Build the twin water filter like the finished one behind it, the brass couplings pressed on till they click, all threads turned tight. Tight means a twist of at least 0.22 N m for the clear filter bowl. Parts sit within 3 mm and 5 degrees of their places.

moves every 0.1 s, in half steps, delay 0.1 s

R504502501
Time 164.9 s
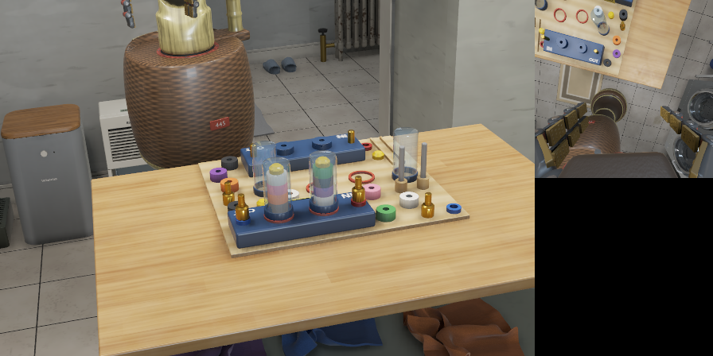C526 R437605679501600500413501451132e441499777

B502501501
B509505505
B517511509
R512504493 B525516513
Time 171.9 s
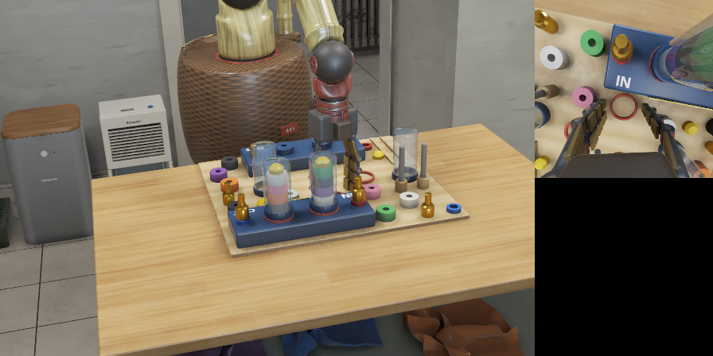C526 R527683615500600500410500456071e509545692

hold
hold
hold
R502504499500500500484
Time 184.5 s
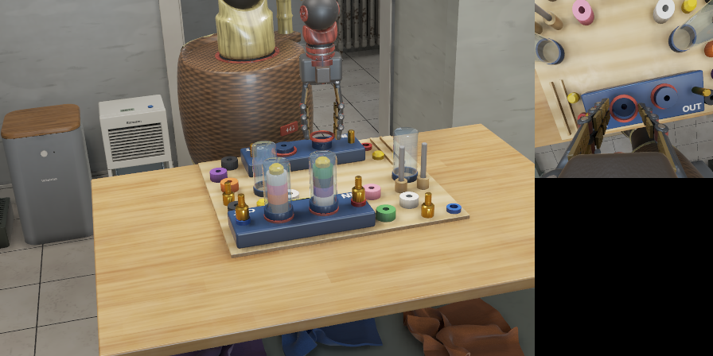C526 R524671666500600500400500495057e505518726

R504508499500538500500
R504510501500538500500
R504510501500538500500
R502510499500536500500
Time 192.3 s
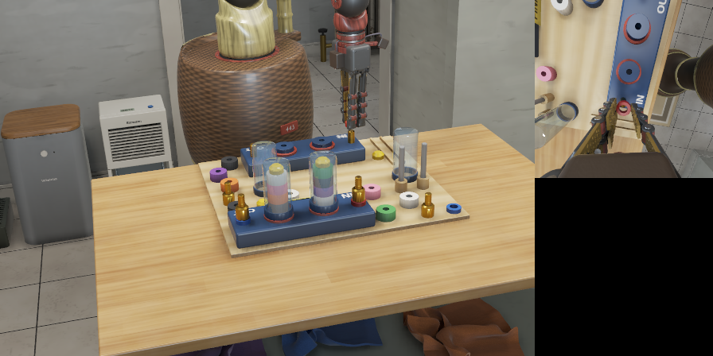C526 R542665671500600500457500590027e512517730

hold
hold
hold
hold
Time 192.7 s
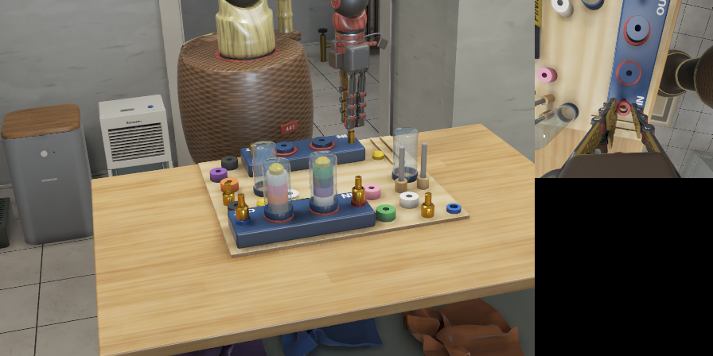C526 R541665671500600500457500590027e512516730

hold
R504512499
R506520499500502500500
R506520499500514500500
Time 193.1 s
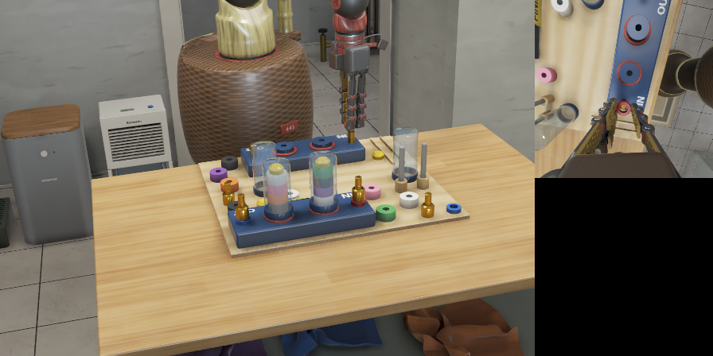C526 R541666671500600500457500590027e512517730

R504514499500530500500
R502510499500538500500
R502510499500540500500
R504510499500540500500
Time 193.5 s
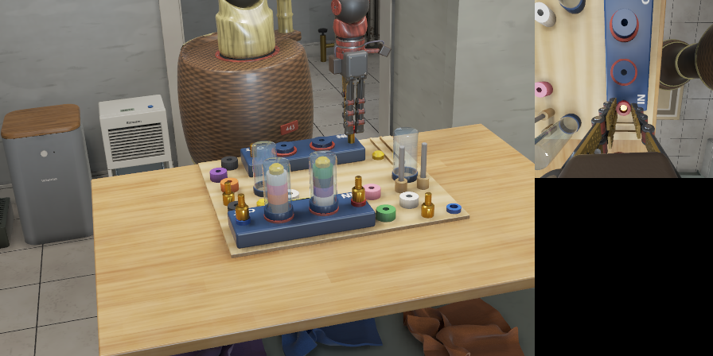C526 R542668670500600500477500597027e513518728

R504510499500536500500
R504506499500522500500
hold
hold
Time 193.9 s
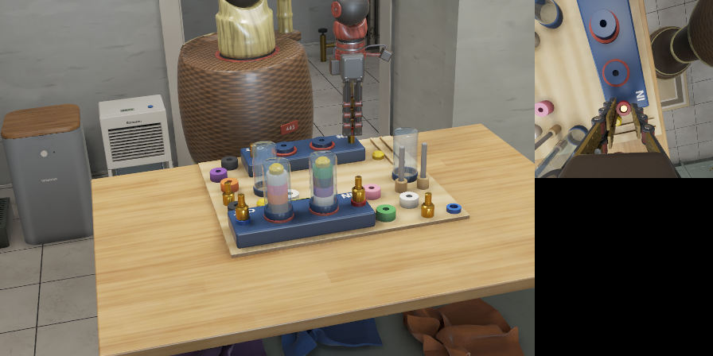C526 R542669670500600500498500600027e513519727

hold
R504520499
R504536499
R504538499
R504526499
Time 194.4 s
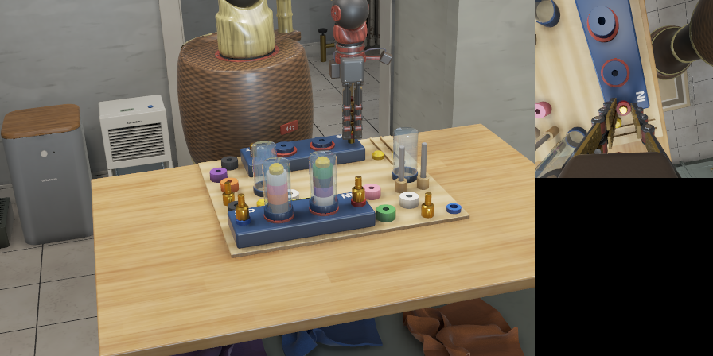C526 R542673671500600500498500600027e514521725

R504514501
R502508500500502500497
hold
hold
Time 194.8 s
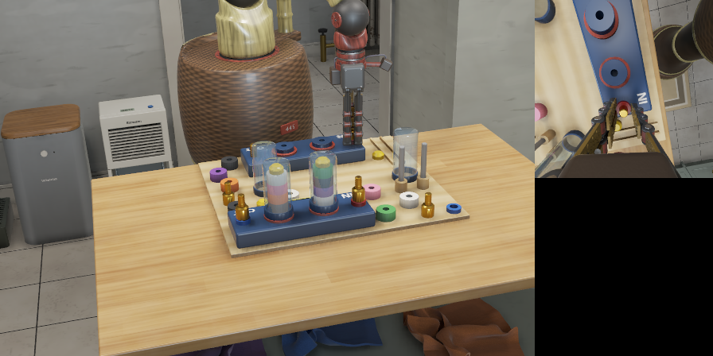C526 R542675670500600500498500600028e515522724

hold
hold
hold
hold
R504508501500500500508
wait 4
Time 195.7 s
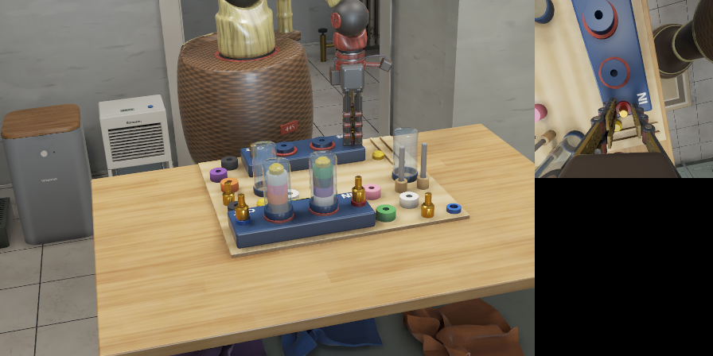C526 R542676670500600500498500600031e515522724

hold
hold
hold
R505470497500494502506
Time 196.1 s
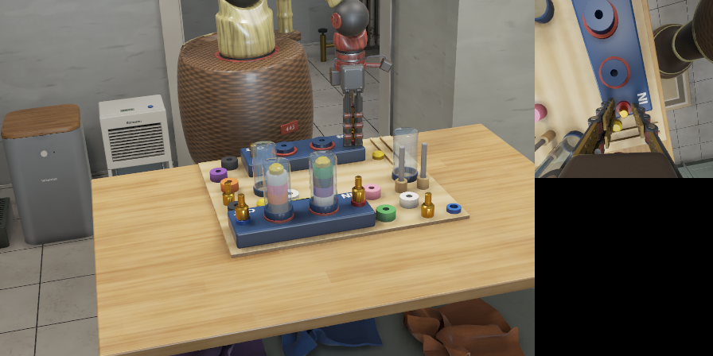C526 R542676670500600500498500600035e515522724

R508436492500488502500
R519424474500480500500
R527438457500476500500
R539448433501472502500
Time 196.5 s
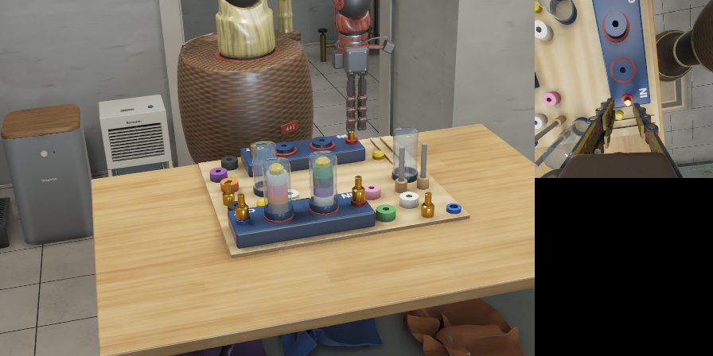C526 R544663667500600500488501599039e513518729

R549452417501472502500
R555460410500474500500
R555470410500474500500
R553482408500472500500
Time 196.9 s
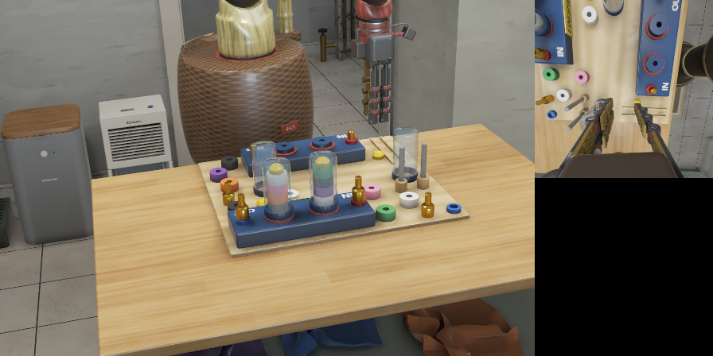C526 R554654650500600500469500595042e516520723

R556494404500472500500
R556504403498474500500
R558506403498474500500
R558510405498474500500
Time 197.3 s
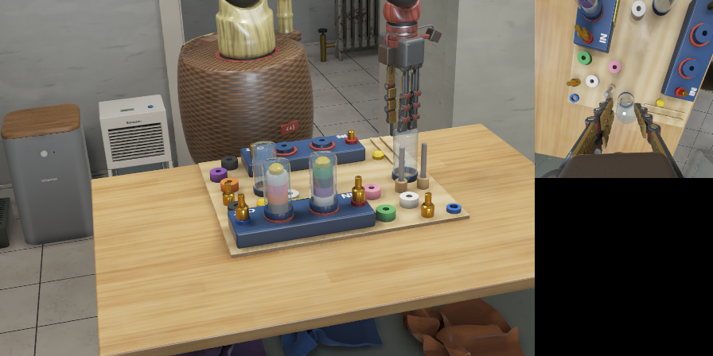C526 R565652631500600501450499587042e523529711

R556518406498474500500
R552536414498472500500
R548554421498472500500
R544572430498474500500
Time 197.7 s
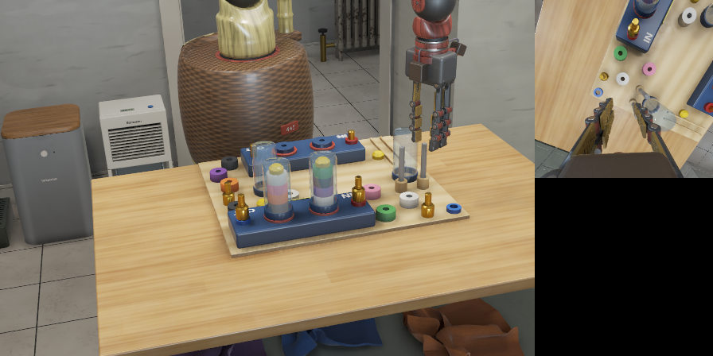C526 R577656612500600501434499575041e531546698

R538580435498474500500
R534576446498474500500
R527566455498476500500
R522548468498484500500
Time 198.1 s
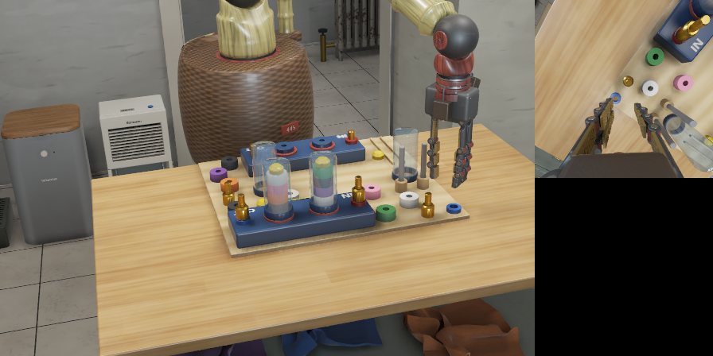C526 R584671600499600501421499561042e537569688

R515532479
R509516490
hold
hold
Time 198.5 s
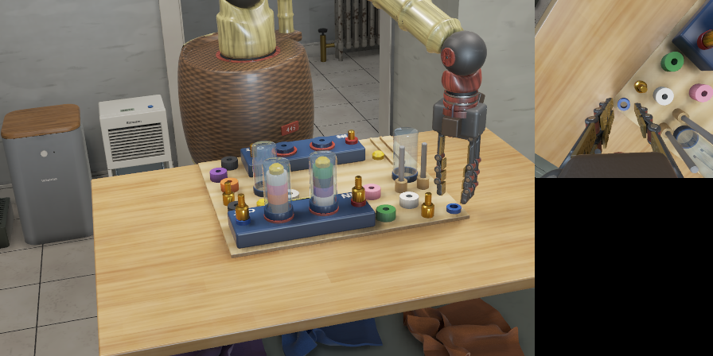C526 R586676596499600500418499557042e539580684

hold
R504506499
hold
hold
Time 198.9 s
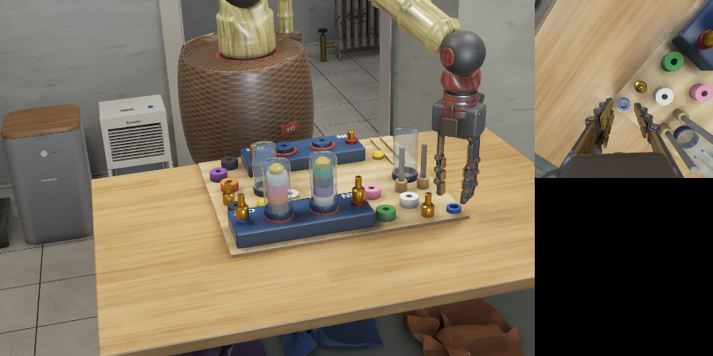C526 R586676596500600500418500557042e539580684

hold
R503522503
R505540503
R505546503500500500500
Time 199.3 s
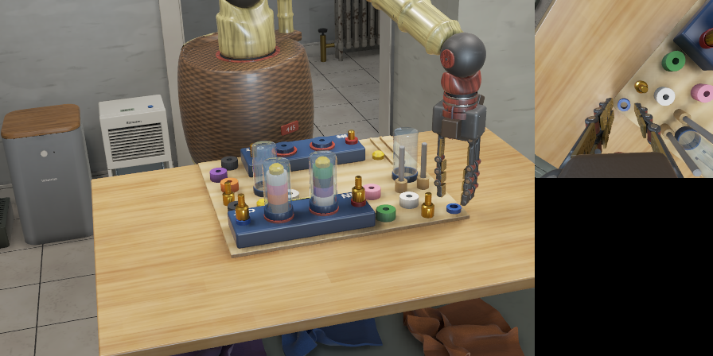C526 R586679596500600500418500557042e539580684

R506532499
R504518501
hold
hold
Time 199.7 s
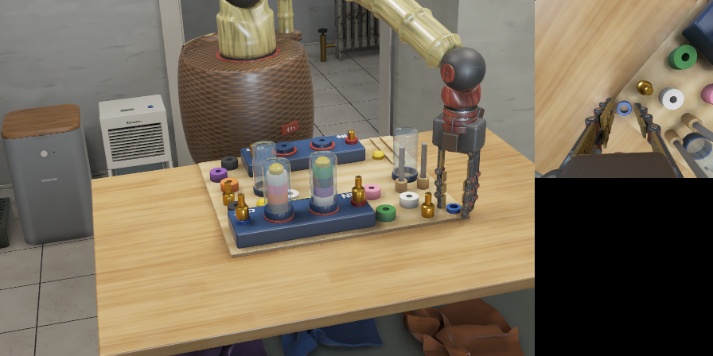C526 R587684597500600500418500557041e540584684

hold
hold
hold
hold
R502504500
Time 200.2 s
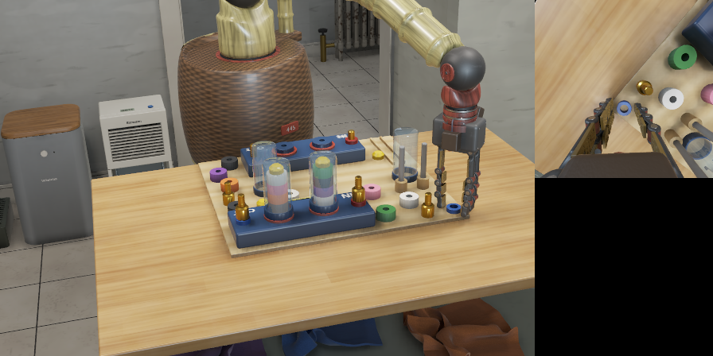C526 R587684597500600500418500557042e540584684

hold
hold
R502504499500500500484
hold
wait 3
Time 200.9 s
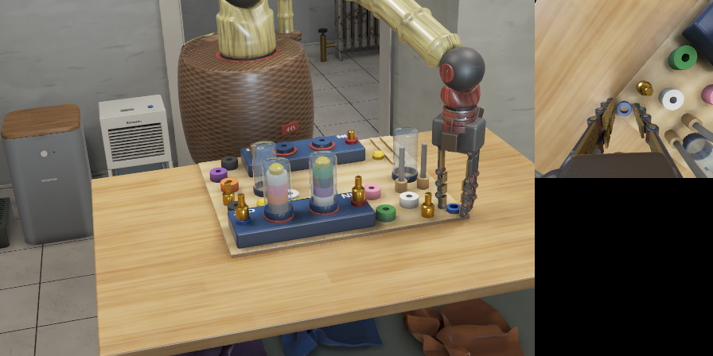C526 R587684596500600500418500557034e539584684

hold
hold
hold
R492478506500494500497
R480450516500486500500
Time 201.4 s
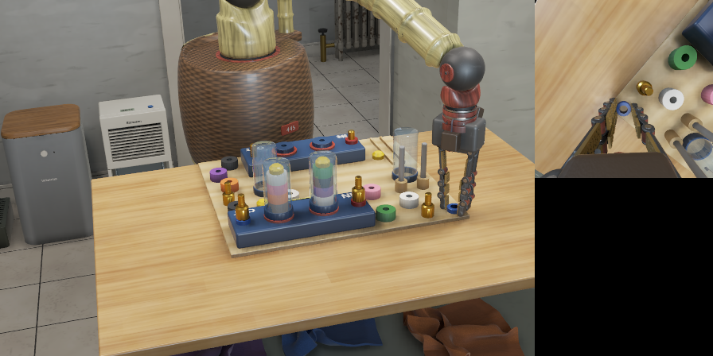C526 R587684596500600500418500557028e539584684

R465424525500480500500
R450422535501476502500
R439428541501476502500
R430440545502476500500
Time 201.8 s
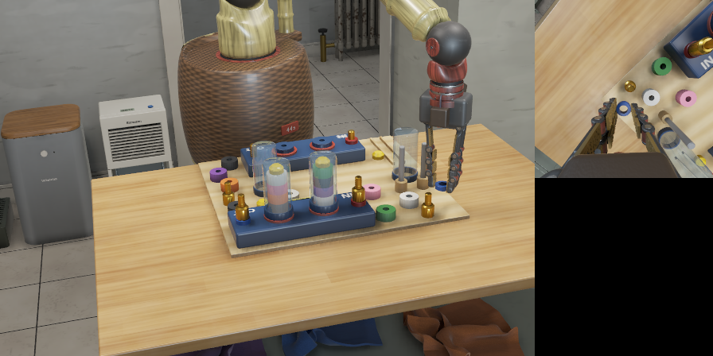C526 R579670601500600499411501546028e534565688

R424448550502476500500
R421456553501474502500
R417474554501474502500
R414494557503476503500
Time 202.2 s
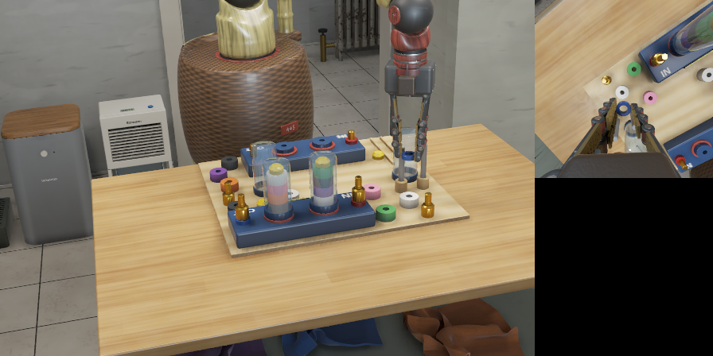C526 R563658611501600499404501530028e524544697

R412508557503476503500
R412512557501474502500
R412514557501474502500
R414514557501476502500
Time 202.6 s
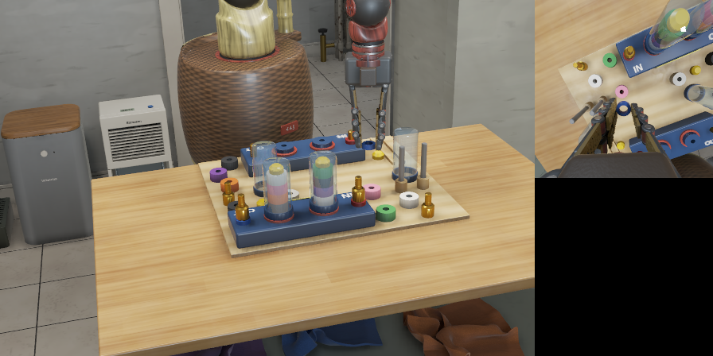C526 R544658622501600499401501512028e514532705

R414514557501476502500
R412516557501476502500
R412516557501476502500
R414516557501476502500
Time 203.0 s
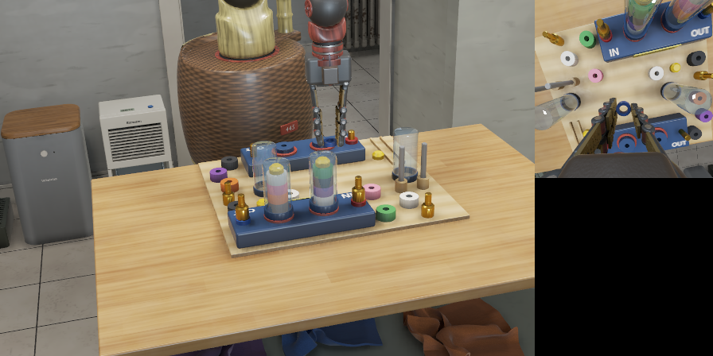C526 R524660634501600499400501494028e504524713

R414514557501476502500
R414514557501474502500
R414514557501474502500
R417514556501476502500
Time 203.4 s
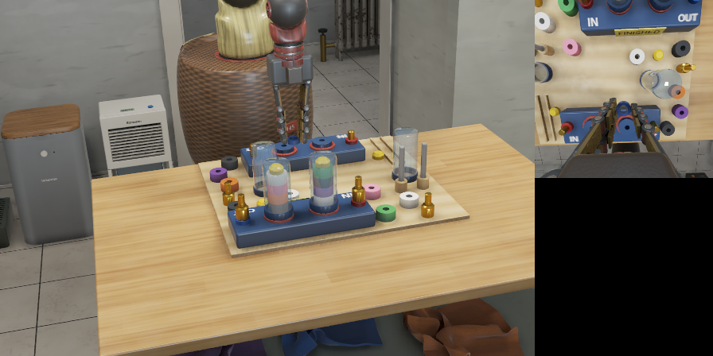C526 R505662646501600499403501476028e495519720

R427512548501478502500
R441510539501478502500
R461508526
R477506517
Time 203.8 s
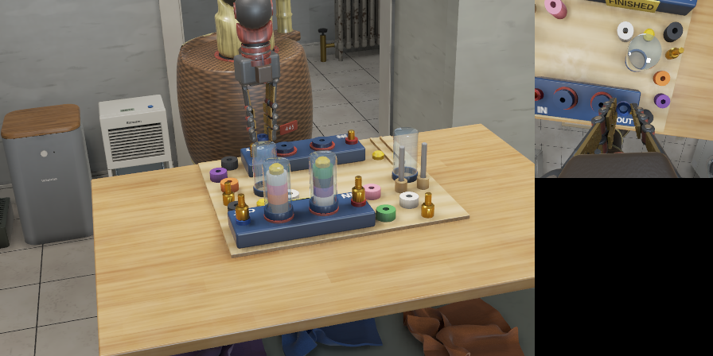C526 R488664656501600499409501459028e488516725

R490504508
hold
hold
hold
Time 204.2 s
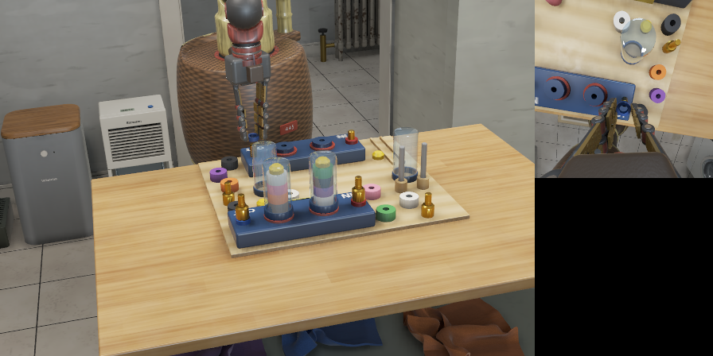C526 R484665658500600500409500458028e486515727

R504502499
hold
R504500499
hold
hold
R504502499
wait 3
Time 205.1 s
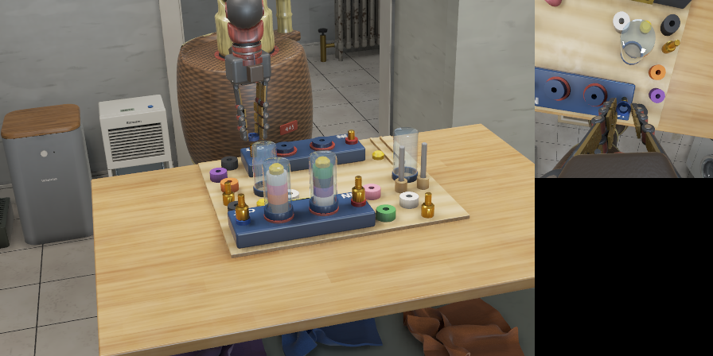C526 R485665658500600500409500458028e486515727

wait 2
R505512495500498500500
R504520493500502500500
R504520493500516500500
R503512495500530500500
R504508499500538500500
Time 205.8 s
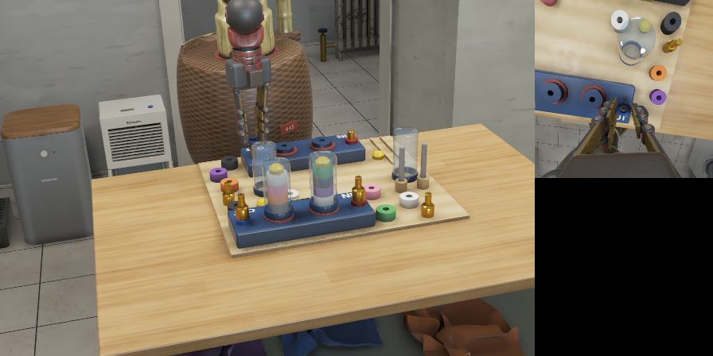C526 R485667657500600500408500462028e486517724

R504508501500540500500
R504508501500540502500
R504508499500536502500
R504506499500522500500
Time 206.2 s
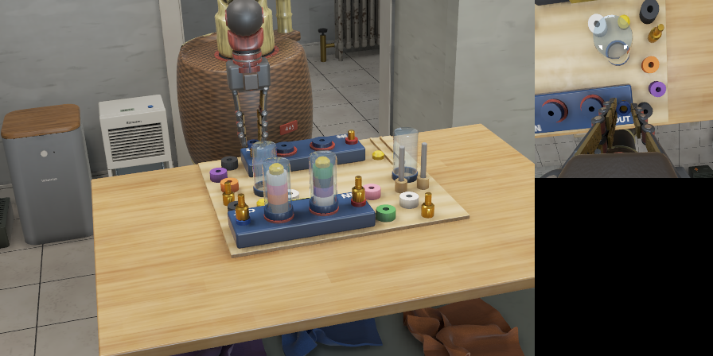C526 R484669657500600500401500489028e486517723

hold
hold
R504518499
R504534499
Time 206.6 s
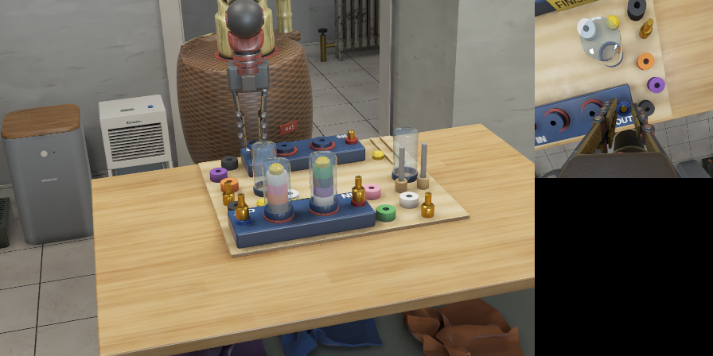C526 R484669657500600500400500499028e486517723

R504538499
R504526499
R504514501
hold
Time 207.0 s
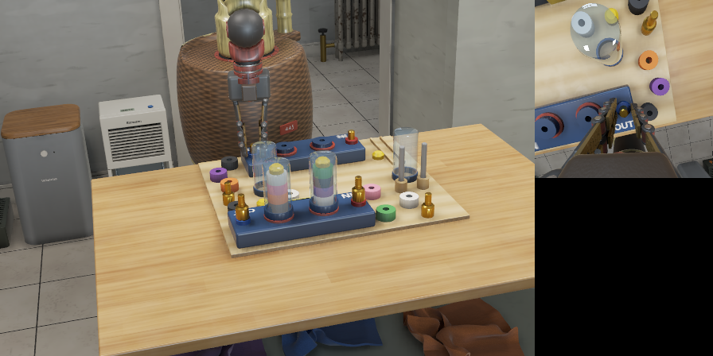C526 R484675657500600500400500499028e486521719

hold
R504506501500502500508
hold
hold
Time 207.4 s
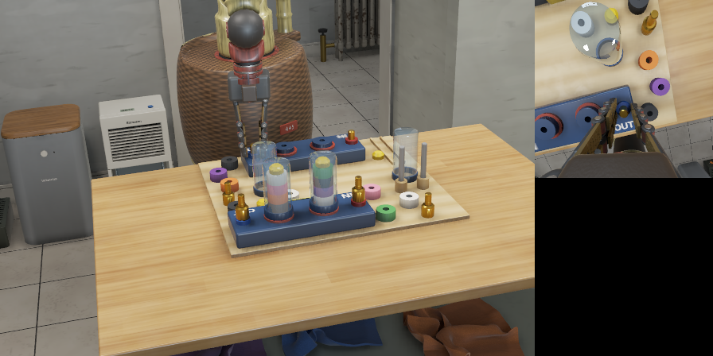C526 R484675657500600500400500499027e486521719

hold
hold
hold
hold
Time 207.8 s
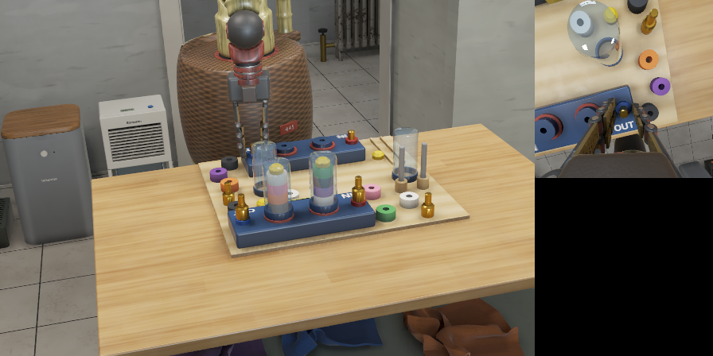C526 R484676657500600500400500500036e486521719

hold
hold
hold
R506466499501500502489
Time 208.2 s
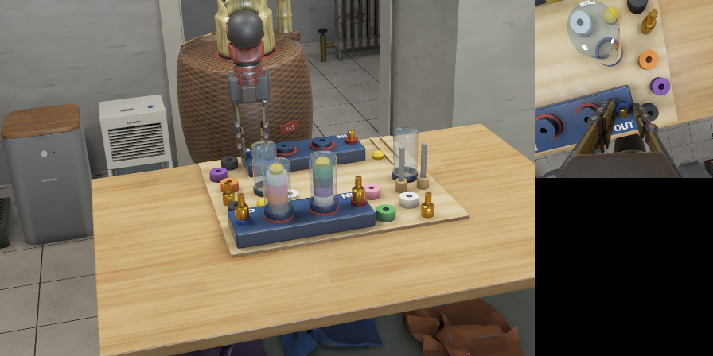C526 R484675657501600500400501500036e486521719

R509432498
R517428490500498500500
R527452482
R551476461
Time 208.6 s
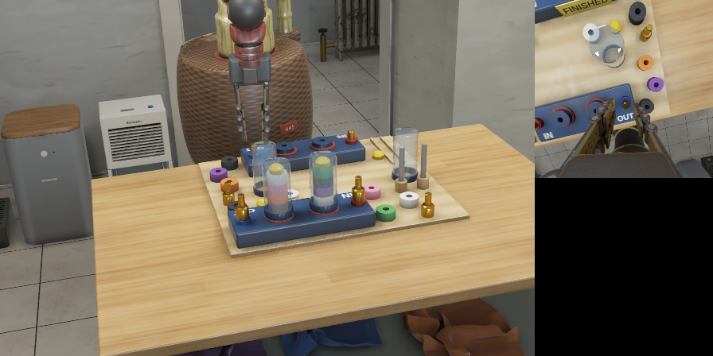C526 R486664656500600500400500499032e487516726

R574492442
R588502433
R593504430
R595504430498498500500
